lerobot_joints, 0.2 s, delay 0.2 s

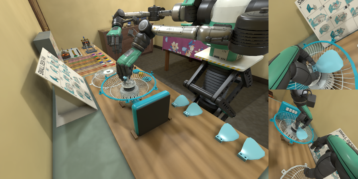R joints 89 80 -79 99 122 -52 -43, 524 -304 1033, 16 20 -97, 61 75 26, 56, tips 16 11 125, 24 82 126, 6 82 125, -10 41 66, -21 39 60. L joints 92 5 -88 77 46 -79 81, 583 -102 969, 6 -5 -100, -100 -8 -6, 8, tips 15 -31 124, 15 -63 125, 7 -45 63, -10 -43 56, -22 -42 50. Torso joints 259. Base. Camera 773 372 1246, -36 -74 -57, -87 48 -9
{"right_j1.pos": 88.8, "right_j2.pos": 80.2, "right_j3.pos": -78.9, "right_j4.pos": 98.6, "right_j5.pos": 121.8, "right_j6.pos": -51.6, "right_j7.pos": -42.9, "right_grip.pos": 58, "right_thumb_x.pos": 15.5, "right_thumb_y.pos": 11.3, "right_thumb_z.pos": 124.6, "right_index_x.pos": 24.0, "right_index_y.pos": 81.7, "right_index_z.pos": 125.9, "right_middle_x.pos": 6.3, "right_middle_y.pos": 82.1, "right_middle_z.pos": 125.3, "right_ring_x.pos": -9.6, "right_ring_y.pos": 40.6, "right_ring_z.pos": 66.2, "right_little_x.pos": -21.0, "right_little_y.pos": 38.9, "right_little_z.pos": 59.8, "left_j1.pos": 91.8, "left_j2.pos": 5.1, "left_j3.pos": -88.0, "left_j4.pos": 76.7, "left_j5.pos": 46.3, "left_j6.pos": -78.8, "left_j7.pos": 81.0, "left_grip.pos": 8, "left_thumb_x.pos": 14.8, "left_thumb_y.pos": -31.4, "left_thumb_z.pos": 124.1, "left_index_x.pos": 15.2, "left_index_y.pos": -63.1, "left_index_z.pos": 125.3, "left_middle_x.pos": 6.8, "left_middle_y.pos": -44.8, "left_middle_z.pos": 63.1, "left_ring_x.pos": -10.0, "left_ring_y.pos": -43.4, "left_ring_z.pos": 55.6, "left_little_x.pos": -22.0, "left_little_y.pos": -42.0, "left_little_z.pos": 50.4, "t1.pos": 258.7, "forward.pos": 0.0, "left.pos": 0.0, "turn_left.pos": 0.0}

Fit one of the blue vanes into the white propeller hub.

{"right_j1.pos": 88.8, "right_j2.pos": 80.2, "right_j3.pos": -78.9, "right_j4.pos": 98.6, "right_j5.pos": 121.8, "right_j6.pos": -51.6, "right_j7.pos": -43.0, "right_grip.pos": 58, "right_thumb_x.pos": 15.6, "right_thumb_y.pos": 11.3, "right_thumb_z.pos": 124.6, "right_index_x.pos": 24.1, "right_index_y.pos": 81.1, "right_index_z.pos": 125.9, "right_middle_x.pos": 6.4, "right_middle_y.pos": 81.9, "right_middle_z.pos": 125.2, "right_ring_x.pos": -9.7, "right_ring_y.pos": 40.6, "right_ring_z.pos": 66.2, "right_little_x.pos": -20.8, "right_little_y.pos": 38.8, "right_little_z.pos": 59.9, "left_j1.pos": 91.0, "left_j2.pos": 4.9, "left_j3.pos": -88.4, "left_j4.pos": 76.3, "left_j5.pos": 45.7, "left_j6.pos": -78.2, "left_j7.pos": 81.3, "left_grip.pos": 0, "left_thumb_x.pos": 15.8, "left_thumb_y.pos": -44.0, "left_thumb_z.pos": 120.3, "left_index_x.pos": 17.0, "left_index_y.pos": -50.6, "left_index_z.pos": 121.7, "left_middle_x.pos": 6.8, "left_middle_y.pos": -44.9, "left_middle_z.pos": 63.2, "left_ring_x.pos": -10.1, "left_ring_y.pos": -43.6, "left_ring_z.pos": 55.4, "left_little_x.pos": -21.6, "left_little_y.pos": -42.1, "left_little_z.pos": 50.3, "t1.pos": 258.7, "forward.pos": 0.1, "left.pos": 0.0, "turn_left.pos": 0.0}
